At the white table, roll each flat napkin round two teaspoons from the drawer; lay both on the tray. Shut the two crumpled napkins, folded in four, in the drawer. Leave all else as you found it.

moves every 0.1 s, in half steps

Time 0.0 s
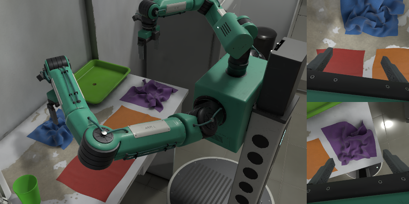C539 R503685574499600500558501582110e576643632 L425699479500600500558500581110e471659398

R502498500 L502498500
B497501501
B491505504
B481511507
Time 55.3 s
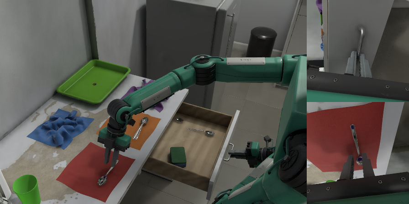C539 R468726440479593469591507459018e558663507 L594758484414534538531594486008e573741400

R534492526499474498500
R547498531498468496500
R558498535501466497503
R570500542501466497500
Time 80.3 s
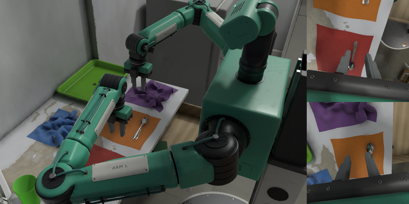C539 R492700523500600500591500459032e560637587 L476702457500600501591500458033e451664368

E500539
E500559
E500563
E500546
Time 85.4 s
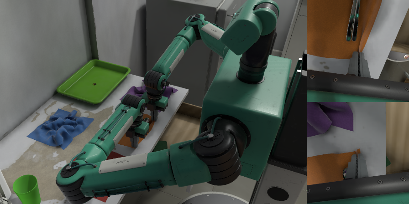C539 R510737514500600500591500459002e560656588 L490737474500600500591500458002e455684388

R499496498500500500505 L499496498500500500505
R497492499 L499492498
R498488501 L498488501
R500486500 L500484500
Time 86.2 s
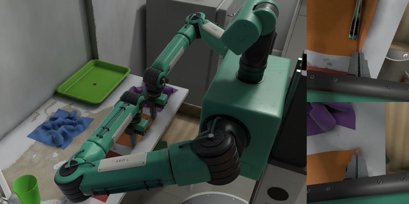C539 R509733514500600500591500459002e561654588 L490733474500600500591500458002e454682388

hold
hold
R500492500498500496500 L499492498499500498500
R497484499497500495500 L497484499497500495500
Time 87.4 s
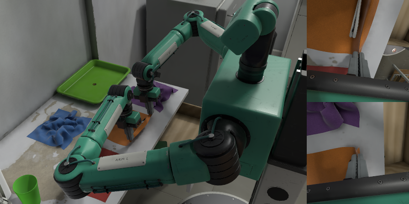C539 R505728516516599493590483460002e558651587 L486728476516598493589482459002e454680390

R489494505493502485500 L489496505494500487500
R486494504493502485500 L486496504494500487500
R485496505493500485500 L485496505494500487500
R487496506494500487500 L487496506494500487500
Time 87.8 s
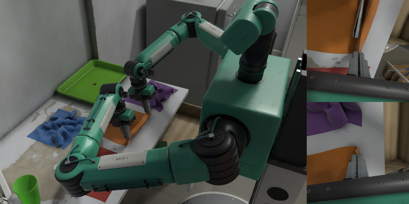C539 R502727517526596488587471460002e555652585 L483727477526596488587472460002e454680391

R493498503497500493500 L493496503496498491500
Le497494503
R501498497 L501498497500500500500
L501498497
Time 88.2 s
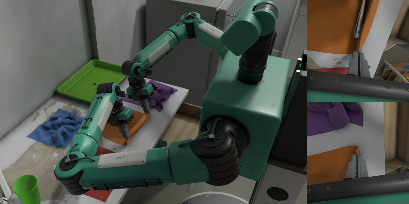C539 R501727518528595487587469461002e554653585 L482727478528595487587469461002e454680392

hold
hold
R496500500498500496500 L497500499498500496500
R490500502494500492500 L490502502496500491500
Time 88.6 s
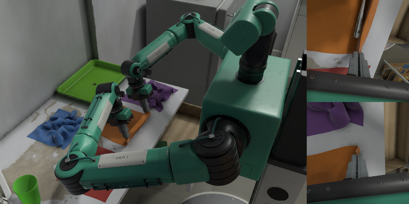C539 R501727518530595486586467461002e553653585 L482727478530594486586467461002e454680392

R486502504491500486500 L487504506494500487500
R487504506493500485500 L487504506493500485500
R489506505493500485500 L489506505493500485500
R491506504493500485500 L488506503494500487500
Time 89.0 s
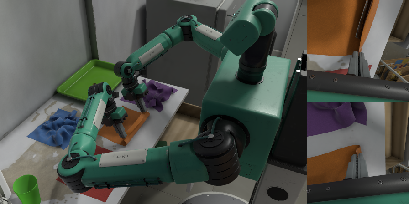C539 R498729519538591482583458463002e550655583 L479728479539591482582458463002e455681395

R491506504494500487500e475508485 L490506502494500487500
R491508504495500489500 L490508502495500489500
R490508502496500491500 L490510502496500491500
R493512503496500491500 L493512503496500491500e501500517
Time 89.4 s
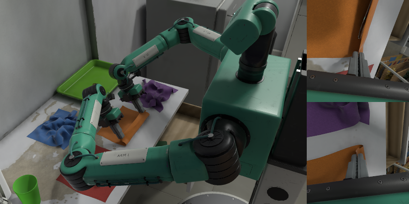C539 R496731520546586478578449465002e546657580 L477731480546586479578449464002e456682398

R492510502496500491500 L493512503495500489500e499492518
R492512502496500491500 L493512503496500491500e501492517
R495508503498500492500 L494508501497500493500e501494513
R500504500
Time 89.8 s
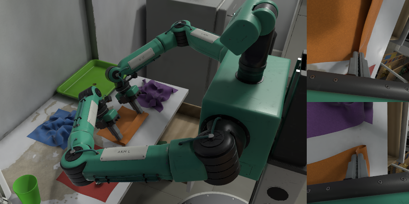C539 R494733521552582476575443466002e543660578 L475733481552582476574443466002e456681401

hold
hold
R502498499500500500514 L502498499500500500514
hold
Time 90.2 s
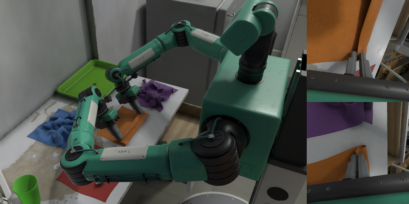C539 R494733521552582476575443466014e543660578 L475733481552582476574443466016e456681401

R501496497
R501496497 L501496497
hold
hold
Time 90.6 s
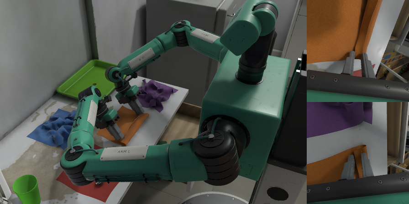C539 R494733521552582476575443466016e543660578 L475733481552582476574442466016e455681401

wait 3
R496492502502500504500 L498494501503500505500
R493488503504500509503 L493488503504500509503
R491484504505500511500 L489484505505500511500
R490484502505500511500 L488484503505500511500
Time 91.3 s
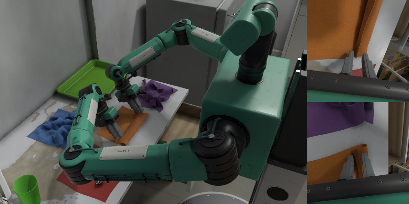C539 R493732522549584478577446465019e544658579 L474732482549584478577446465019e455679401

R486484504505500511500 L488484503505500511500
R489484505505500511503 L488484503507500510503
R491484504505500511500 L491486504507500510500
R491486504505500511500 L491486504505500511500
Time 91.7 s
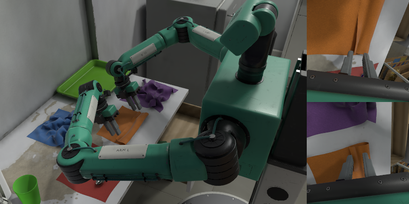C539 R490728523541589481581455463022e545655580 L471728483541589482581455463022e454676400

R494490501
L497494499
hold
hold
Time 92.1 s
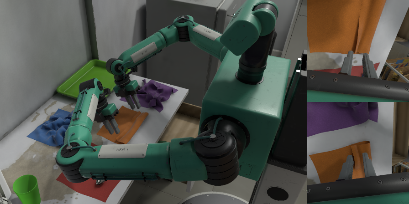C539 R489727523539590482582457463022e545654580 L470727483539590482582457462022e454675399

R483502510506500513500 L480502509506500513500
R461506520511500524500e497488499 L459506521511500524500
R454508524513500527500 L451508527513500527500e498482505
R457508522514500526500 L454510524513500527500
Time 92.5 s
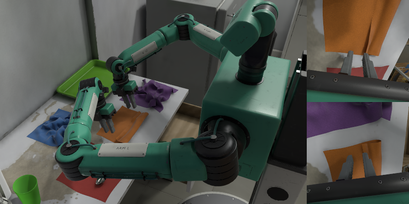C539 R483729527527596487587471461022e546652580 L463729487527596488587471460022e453673400

R463508519514500526500 L457508522513500527500
R468510517513500527500 L465510519513500527500
R473510513513500527500 L471508513514500526500
R478510510512500525500 L478510510514500526500
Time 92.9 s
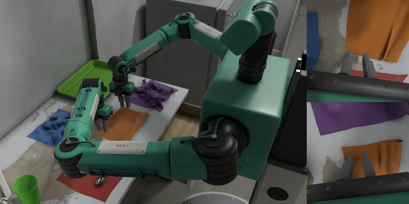C539 R476731530510599495591489459022e547651581 L455731491510599495590489459022e453671400

R485510507508500516500 L485510507
R493512503503500507500 L493512503503500507500
R496516502 L496516500
R497516499 L497516499500500500500
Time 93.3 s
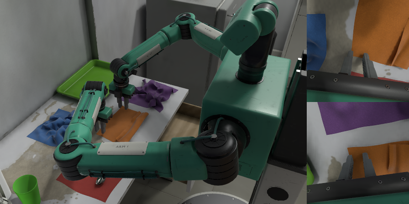C539 R473734532500600500591500459022e547652581 L452734492500600500591500459022e453672399

R497516499 L500516500
R500514500 L500516500
R502510499
L501502497
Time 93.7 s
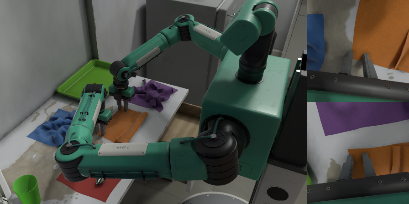C539 R472737532500600500591500459022e547654581 L452737493500600500591500459022e453673399

hold
hold
R504502498500500500496 L501502497500500500496
hold
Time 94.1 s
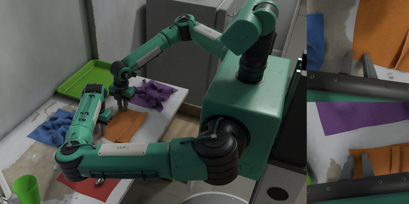C539 R472737532500600500591500459018e547654581 L452737493500600500591500459022e453673399

R505502497500500500496 L505502496500500500496
R507502497 L506502495500500500496
R509502496499500498496 L506502495
R509502496 L507502497500500500496
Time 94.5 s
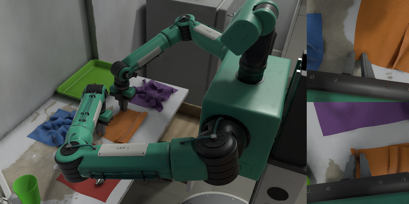C539 R473737531500600500591500459010e547654581 L453737492500600500591500459010e453674399

R507502497500500500497 L507502497
R505502497 L505502496500500500497
R505502497501500497497 L505502496
L503502497498500501497
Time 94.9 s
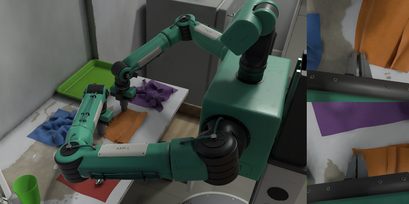C539 R474737531500600500591500459002e548654582 L454737492500600501591500459001e453674398

hold
R504502498500502500500
hold
R504502498500500500505
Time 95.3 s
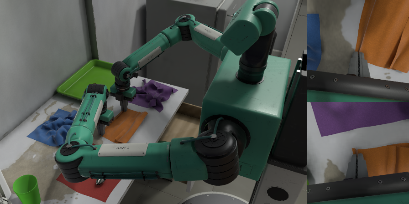C539 R474737531500600500591500459002e548654582 L454737492500600500591500458001e453674399

hold
R504494498 L503492497
R505482497 L505482496
R505472497 L506472495
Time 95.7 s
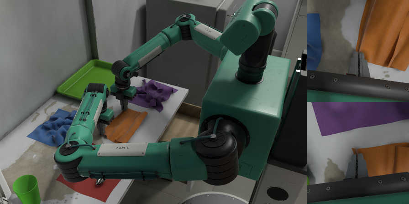C539 R474735531500600500591500459002e548653582 L454735492500600500591500459001e453673398

R509468496 L508468494e496482495
R508468494 L510468493e496482495
R508470494 L512470492e497484497
R512470492501500502500 L514470491500500500500
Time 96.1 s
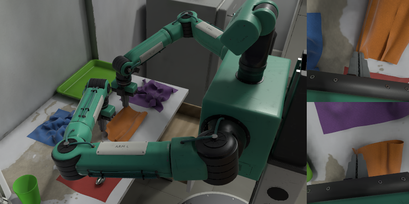C539 R476729530500600500591500459002e550650583 L456729491499600500591500459001e452669397

R515468493502500504500 L514468491502500504500
R518466492503500505500 L517468490503500505500
R521466488503500505500 L523468487503500505500
R525470486504500505500 L525470486503500505500
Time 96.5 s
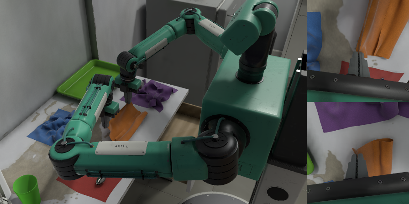C539 R480722528496600501591505459002e553647584 L460722489496600502591504459001e451666395

R527472487504500505500 L527472487503500505500
R531476486503500507500 L529476487503500507500
R531478486503500507500 L531478486503500507500
R534482482503500507500 L532480483504500509500
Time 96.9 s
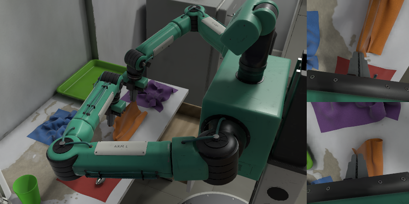C539 R486717526491599504591510459002e557645586 L466717486491599504591510459001e451664393

R535484481504500509500e516488506 L535482481504500509500
R537486481504500509500 L539486480503500507500
R539486480505500506500 L539488480503500507500
R528492485504500505500 L528494485503500505500
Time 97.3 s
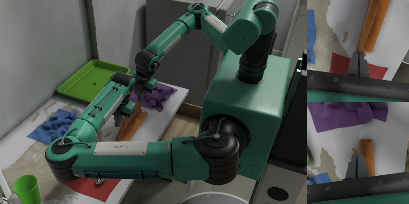C539 R493715522485599506590516459002e561642588 L473715483485599507590516459001e450663391

R513496494
hold
hold
hold
hold
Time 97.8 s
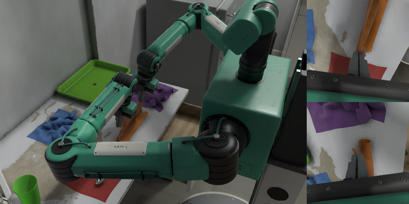C539 R494715522484599507590517459002e561642588 L474715482484599507590517459001e450663391

hold
hold
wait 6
R512494492502500504500 L513494494502500504500
R523490487503500507500 L524490489503500507500
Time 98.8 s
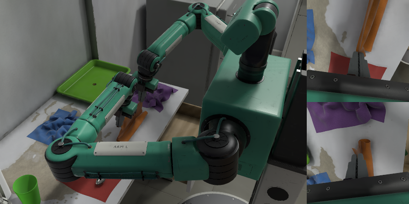C539 R495715521484598507590518459002e562642588 L475715482484598507590518460001e450663391

R528490485504500509500 L528490485504500509500
R528496485504500509500 L528494485504500509500
R528504485504500509500 L528502485504500509500e499494503
R529510487504500509500e505502502 L529510487504500509500
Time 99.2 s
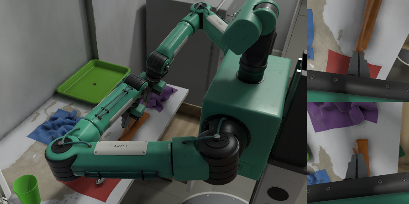C539 R501714519477597510588525460002e564643589 L481714479477597510588525460001e450662391

R531516486503500507500e503510501 L531518486504500509500
R530522484503500507500e497512499 L530524484504500509500
R528528485506500508500e493522499 L526528486503500507500
R523526487506500508500e493524499 L523528487503500507500
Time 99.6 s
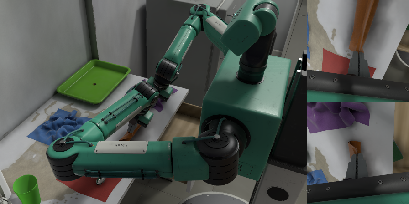C539 R507719516471595513586532461002e564645589 L487719477471595513586532461001e450664393

R520528491503500507500e497526499 L519528489504500509500
R516526492503500507500e497522499 L517526490504502509500e503512505
R516526492504500509500e495522498 L516524492503500507500e505522506
R514526491504500509500 L515524493503500507500e504524505
